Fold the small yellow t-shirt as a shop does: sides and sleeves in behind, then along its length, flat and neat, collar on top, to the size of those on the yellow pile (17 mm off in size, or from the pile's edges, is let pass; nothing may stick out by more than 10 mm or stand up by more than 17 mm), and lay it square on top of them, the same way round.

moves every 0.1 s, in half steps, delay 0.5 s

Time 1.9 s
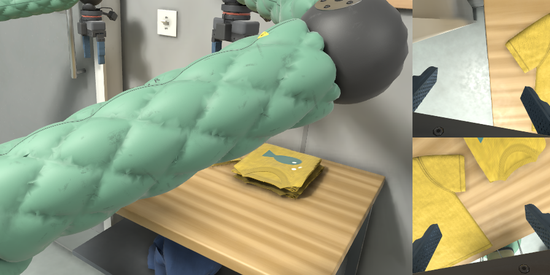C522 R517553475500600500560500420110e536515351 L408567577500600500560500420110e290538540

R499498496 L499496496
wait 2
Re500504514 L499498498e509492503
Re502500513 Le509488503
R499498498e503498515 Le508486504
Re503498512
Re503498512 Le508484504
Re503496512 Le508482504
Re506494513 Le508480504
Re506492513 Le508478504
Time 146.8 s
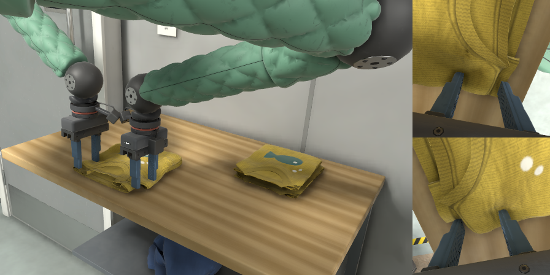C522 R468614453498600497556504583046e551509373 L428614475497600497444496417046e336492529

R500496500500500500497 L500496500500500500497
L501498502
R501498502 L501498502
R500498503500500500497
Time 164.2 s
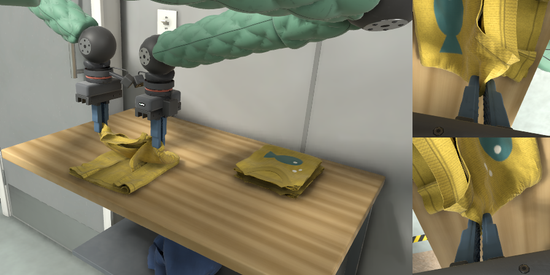C522 R476592466500600500556500583005e552494374 L437592485499600499444498417008e334476528

R519476531 L522470536e518488497
R520476533502500499500 L525470539e516494498
R522476536 L526474541
R522480536 L526478541
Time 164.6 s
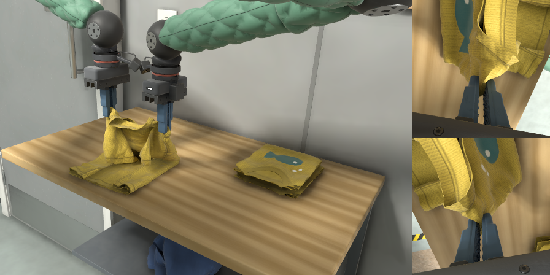C522 R480586471500600500556501583005e551492375 L441584492500600500444500417008e333473528

R524486537e489498526 L524484542
R522490536 L525488539
R522496536 L526494541
R524504535500500500500 L526502541
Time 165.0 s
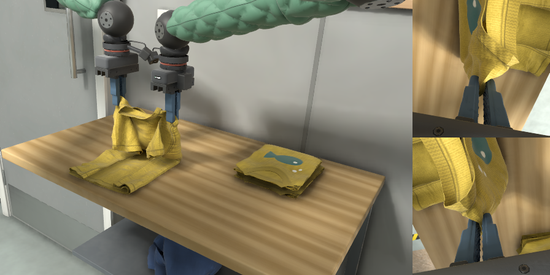C522 R484581478500600500556500583005e550490377 L446579500500600500444500417008e335470527

R525508536498500501500 L526510541498500501500e537524499
R525512539497500502500 L529516541e542524498
R524516537 L529520541497500502500e546528497
R524520535498500501500 L526524541497500502500
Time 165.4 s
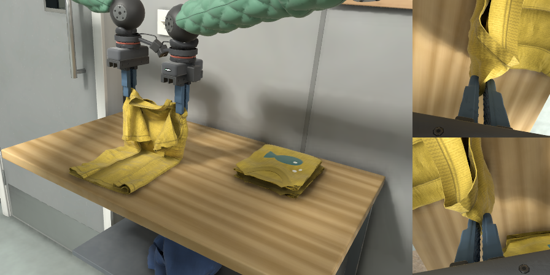C522 R489579486500600500556500583005e549489381 L452576509500600499444500417008e337471527

R524520535497500502500 L525524539497500502500
R524522537497500502500e476526544 L525526539
R524524537497500502500e474524545 L526526541498500501500
R524528535 L526530541497500502500
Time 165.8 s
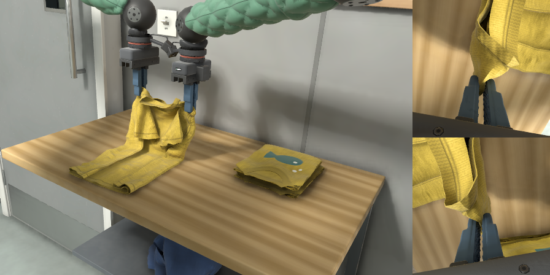C522 R494582494499600498556503583005e547491385 L458579518499600498444498417008e343474527

R524532535498500501500 L526534541
R524536535498500501500 L526538538498500501500e558550491
R522538536497500502500 L526540538498500501500e560550489
R523538533 L525542536498500501500
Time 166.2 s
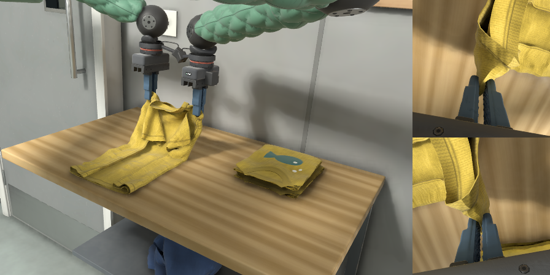C522 R500587502497600495556506583005e544495391 L464585527497600496444495417008e349479527

R520540530498500501500 L522542531498500501500
R518536527498500501500 L519538528498500501500
R515534523 L517534525498500501500
R513532520499500498500 L514534522e552548483
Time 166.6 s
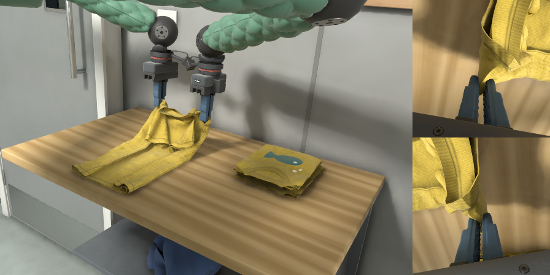C522 R505594510495600493556508583005e539500397 L470593535495600493444492418008e357486526

R512530519499500498500 L513532520500500500500e549548482
R509530515498500501500 L512530519500500500500e547550482
R510526513 L509528515498500501500e545550480
R509520511 L510522513e543542480
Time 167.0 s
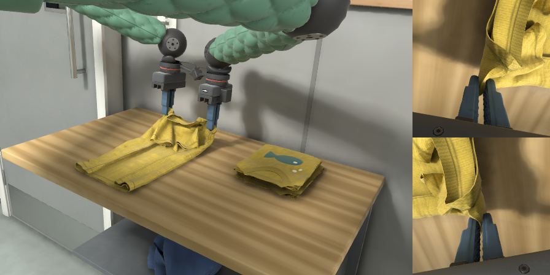C522 R509603516493599491556511582005e535506403 L474602542494599491444489418008e364495524

R506514508 L507516510e538534481
R505512506 L503514508e532534483
R505506506 L502506506
R502504503 L502506503
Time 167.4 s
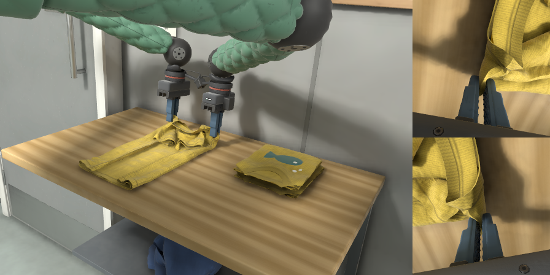C522 R512610520493599490556512582005e531511407 L477609547493599490444488418008e369500522

R501502502500500500507
hold
hold
R497498500
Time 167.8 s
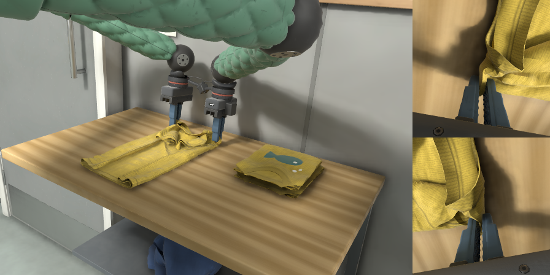C522 R514613523493599490556512582006e529513409 L479613549493599490444488418008e372503520

hold
hold
R499498498
hold
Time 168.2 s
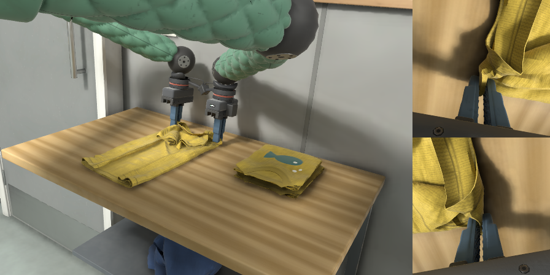C522 R514614523493599490556513582006e529513409 L479614549493599490444488418008e372504520

hold
hold
hold
L497496500
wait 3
R499498498502500499520 L499496498502500499518
R500498500505500496500 L500494500503500498500
R501496504508500494500 L502494503506500495500
R502496506510500493500 L504494505510500493500
R505494509511500491500e488502514 L505494506512500493500
R510494513514500492500 L509492511515500491500
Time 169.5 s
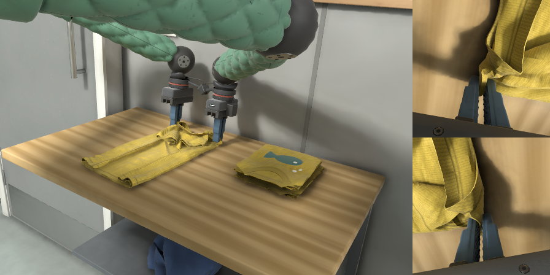C522 R514614523493599490556513582006e529513409 L479614550493599490444488418008e372503520

R513492517517500489500 L512494516517500489500
R516496521520500487500 L513496520517500487500
R517496525520500487500 L514496522519500485500
R514496522516500488500 L509496518517500489500
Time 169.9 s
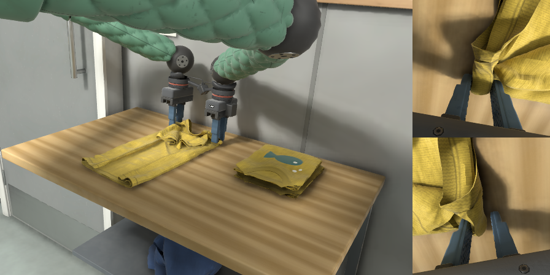C522 R515614524497600495556506583026e530512408 L480614551497600495444494418026e370502521

R509494515511500491500 L507494512512500493500e521506491
R504482505 L501482504
R501470494500500500500 L496468498500500500500
R496452485495500504500 L485454491495500504500
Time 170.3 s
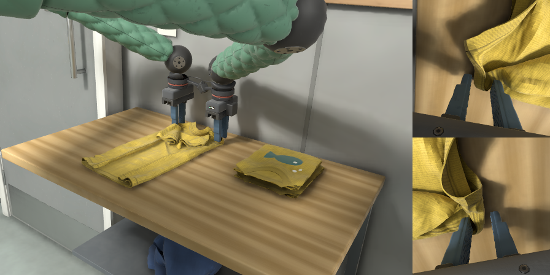C522 R518613529505600507556491582026e531510407 L483613555505600507444508418026e369500522

R495440481494500505500e499482506 L480440487492500503500
R495434476492500506500 L476434485491500505500
R495438474491500505500 L475438484492500506500e496484501
R490444470491500505500 L473446481494500505500e495484504
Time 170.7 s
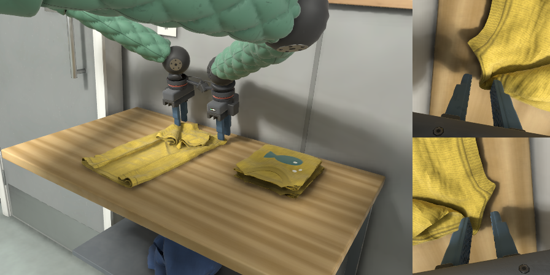C522 R520612531509599514556484582026e532508406 L484611557509599514444517419026e368496522

R487452467494500505500 L469450476494500505500
R483458458494500505500 L461458469494500505500
R479458453495500504500 L459456463495500504500
R473458445495500504500e512484483 L452460457495500504500e474482505
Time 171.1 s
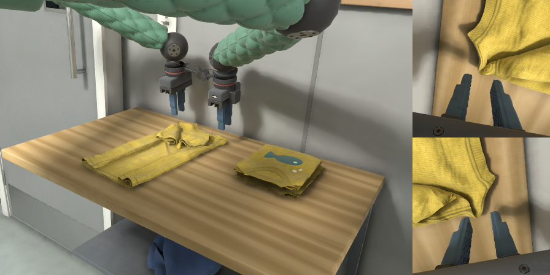C522 R519600527506599509556489582026e536501403 L480600555506599509444511418026e363490524

R471462439495500504500 L448462452495500504500
R467464434495500504500 L443464448495500504500
R467470434495500504500 L444468447495500504500
R478480459 L463480465
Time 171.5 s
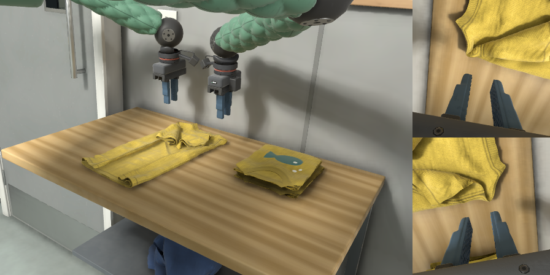C522 R516591520503600504556495583026e540496397 L474590550503600505444506418026e355483526

Le507506500
R499498498 L499498498498500501500
hold
hold
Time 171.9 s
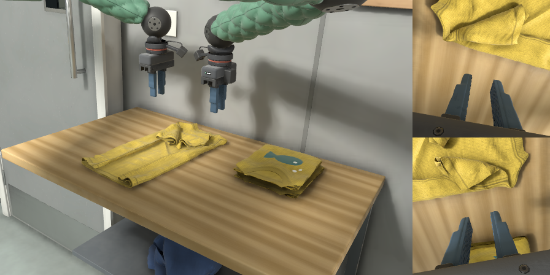C522 R510584508501600502556498583026e545492388 L463583540501600502444502417026e344477527

R483496475500516500514e498500504 L498496494500484500514
R466496453500530500500 L497496492500470500500
R458496442500536500500 L498498491500464500500
R460500445500536500500 L500500493500464500500
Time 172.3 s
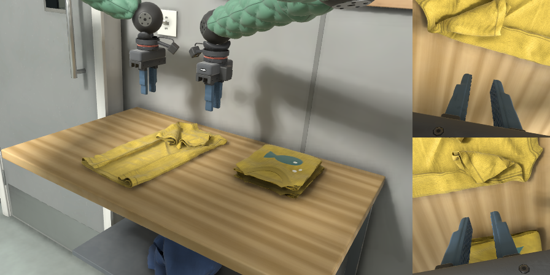C522 R508582505500600501556500583026e546492387 L460582537500600501444500417026e343476527

R463502448498538501500 L502502493500462500500
R461504449498538501500e504506492 L502502493500462500500e523510497
R462502451499536498500 L501502492500464500500
R462500451499536498500 L501500492500464500500
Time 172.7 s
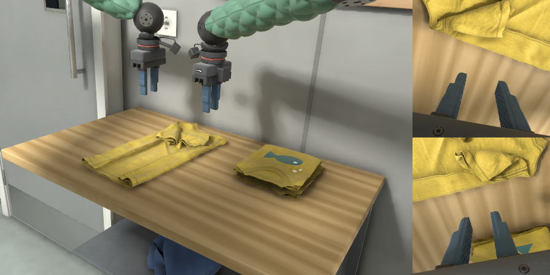C522 R504582499500600501567500574040e548490383 L460582536500600500455500411040e343475527

R461500452500536500500 L501502489500464500500
R462502454500536500500 L503502490500464500500e523510497
R462504456500536500500 L503504490500464500500e523510497
R461504459498536501500 L504502492502464499500e523510497
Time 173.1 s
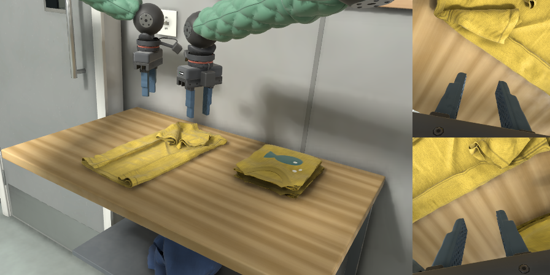C522 R497583488500600500584500554040e550490379 L460583535500600500480500402040e344475527

R456506463498536501500 L504504489500464500500e523512497
R450506468500536500500 L504504489500464500500e523514497
R439506473500536500500 L505506486500464500500e523514497
R431508480500536500500 L505508486500464500500e523516497
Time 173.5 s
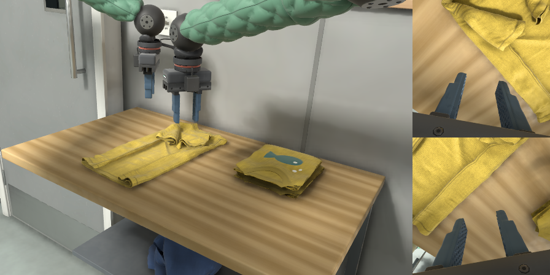C522 R489584479501600500595499531040e551490375 L461584534500600500506500400040e346474527

R422508487500536500500 L507506487500464500500e528514496
R418510492500538500500 L507508487500462500500e528516496
R416510499500536500500 L509508486502464499500e528516496
R420512501500532500500 L509508486502468499500e528518496
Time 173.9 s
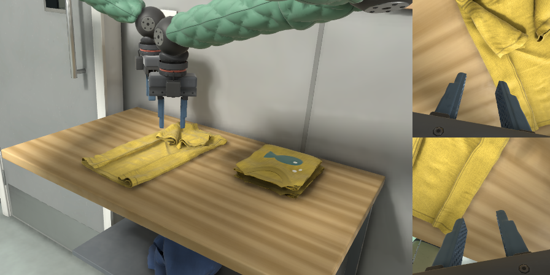C522 R480586472500600500600500505040e551492376 L462585532500600500532500405040e348474526

R421512502500530500500 L511508484500472500500e525518496
R431510505501526502500 L509506485500474500500e529514495
R438510508501524502500 L507506487500476500500
R443512508500520500500 L507504487500478500500
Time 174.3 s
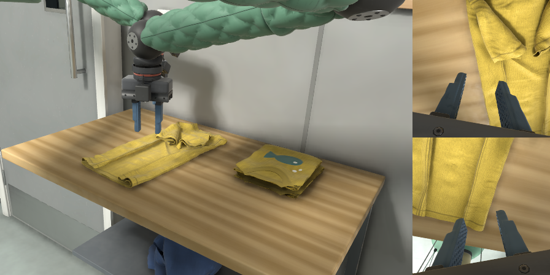C522 R464588470500600500598500479040e547496384 L464587529500600500556500417040e351474526

R448514507500518500500e470522543 L506506488500482500500
R450514511500516500500 L506504488500484500500
R453514514500514500500 L506504488500486500500
R455514514500512500500 L506504488500488500500
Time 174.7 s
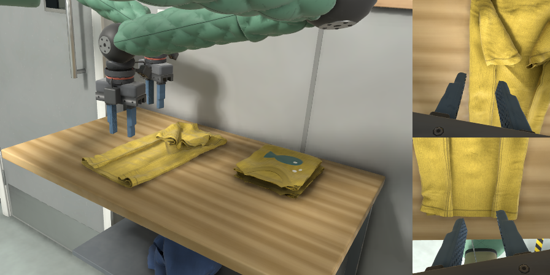C522 R449591471500600500591500459040e541501395 L466589527500600501572501430040e354474525

R473508508 L504502492
R491500502
hold
hold
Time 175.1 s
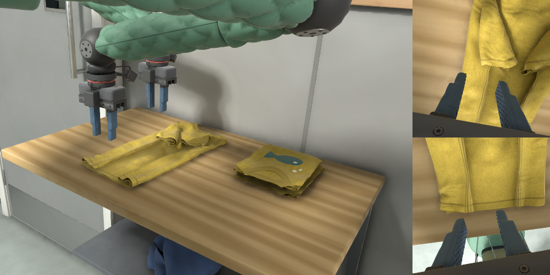C522 R439594473500600500585500448040e535504403 L468591524499600500580501440040e356475525

hold
hold
R500526500 L503528500501498502500
R500552500499502498500 L504556502504498505500e542546493
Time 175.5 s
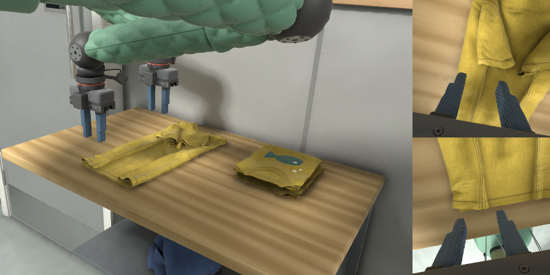C522 R434596475500600500583500444040e533506406 L468592523499600500582501443040e357475525

R500564500498502497500e483536513 L504570502505500506500e551550488
R500550500499500496500 L507556502506502505500
R500542500 L503548500504500505500
R498536497499500498500 L500542497504500505500
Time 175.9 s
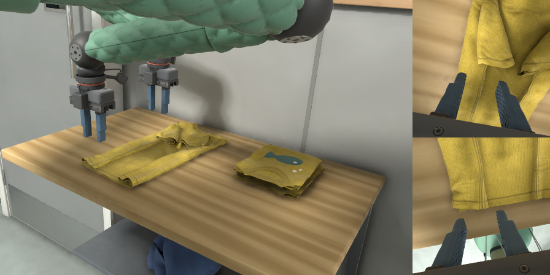C522 R434596475500600500583500444040e533507406 L469592524499600500582501443040e358477525

R499528498499500498500 L500530500
R499522498 L502524499504500502500
R499516498 L500516500
R499508498 L500508497501500502500
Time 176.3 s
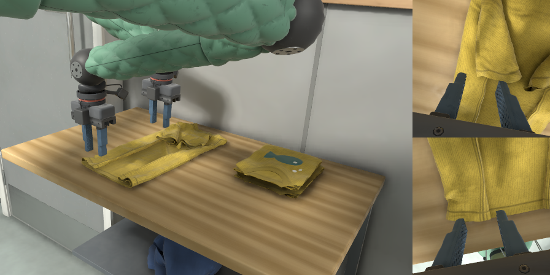C522 R434609476502600498583497444040e530513408 L470606525495600503582506444040e365483523

R500502497
L500498497
Le515514496
hold
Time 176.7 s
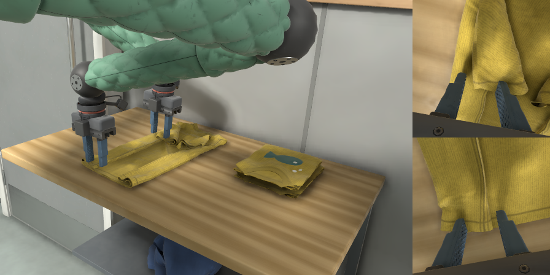C522 R434615476503600498583496444040e528517409 L470613525493600505582509444040e368487522

R499498498499500498500
hold
hold
R499498498500500500497 L500498497500500500497
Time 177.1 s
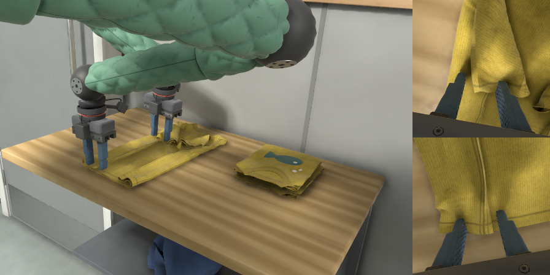C522 R434616476503600498583496444040e529517408 L470614525493600505582509444040e368487522

R497498500
L502496496
R497498500502500499497 L502496496500500500497
R496498501 L504496495
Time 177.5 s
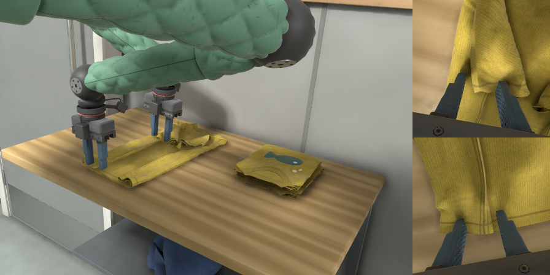C522 R434616476503600497583496444040e528517409 L470614525493600505582509444040e368487522

R496498501500500500497 L502496496500500500497
L502496496
R497498500500500500497 L502498496500500500497
R496498501
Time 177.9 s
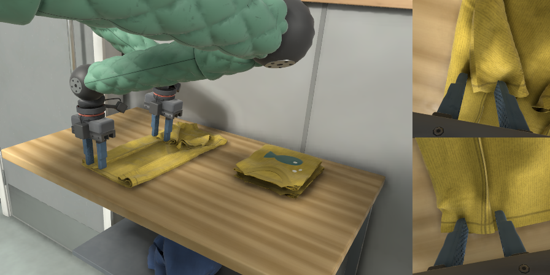C522 R434616476503600497583496444034e528517409 L471614525493600505582509444034e369487522

R496498501500500500497 L502496496502500499497
R497498500 L503496498
R497498500500500500497 L504496495500500500497
R497498500
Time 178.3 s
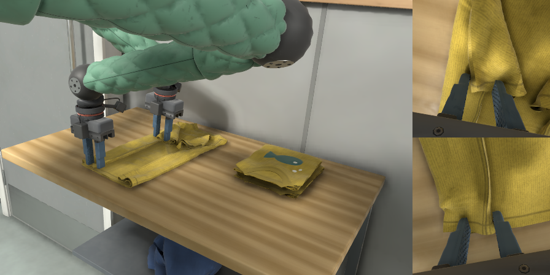C522 R433616476503600497583496444028e527517410 L471614524493600505582509444028e369488522

R497498500500500500497 L502496496500500500497
R496498501 L502496496
R496498501502500499497 L504496495500500500497
Re495498506
